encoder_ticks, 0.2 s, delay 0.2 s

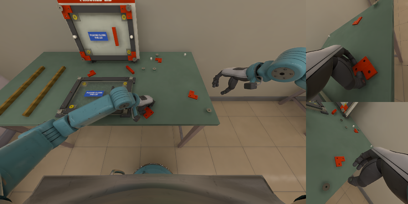R joints 84 78 -77 120 69 -56 29, 493 -319 138, 1 0 -100, 95 31 1, 34, tips 15 22 125, 24 71 125, 6 71 125. L joints 49 29 -62 112 35 -68 22, 456 33 -2, 0 -1 -100, -70 72 -1, 14, tips 17 -26 106, 18 -67 108, 6 -43 65. Torso joints 257. Base. Head 0 55. Camera 160 0 501, 57 0 -82, 0 -100 0
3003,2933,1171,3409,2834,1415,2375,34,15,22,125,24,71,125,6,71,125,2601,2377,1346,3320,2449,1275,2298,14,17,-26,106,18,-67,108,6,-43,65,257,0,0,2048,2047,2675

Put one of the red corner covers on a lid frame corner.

3003,2933,1171,3409,2834,1415,2375,34,15,22,125,24,71,125,6,70,125,2637,2384,1359,3341,2511,1249,2264,10,17,-28,105,18,-62,107,6,-44,64,257,0,0,2048,2049,2674
